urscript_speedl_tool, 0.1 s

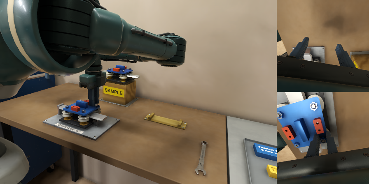R -166 283 684, 0 100 -1, 41 0 91, 18. L -376 214 824, 0 100 0, 63 0 77, 70. Base. Camera 365, 2 32 95, 100 -6 0

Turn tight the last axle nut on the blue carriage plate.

speedl(in_tool([-0.095, -0.005, -0.002, 0.00, 0.00, 0.00]), a=5) # right
rq_move(213) # right
speedl(in_tool([0.000, 0.000, 0.000, 0.00, 0.00, 0.00]), a=5) # left
rq_move(92) # left
set_base([0.000, 0.000, 0.00])
